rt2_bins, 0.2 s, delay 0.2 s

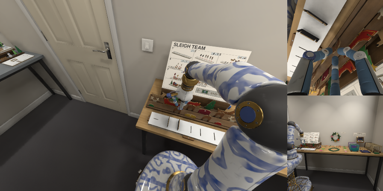R 442 76 95, -1 0 -100, 100 2 -1, 15, tips 0 -16 147, 13 8 146, -14 8 146. Base. Head 16 48. Camera 16 174 605, 65 19 -74, 28 -96 0

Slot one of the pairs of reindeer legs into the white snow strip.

0 128 128 121 128 127 126 228 128 128 128 128 128 128 128 128 128 128 128 128 128 128
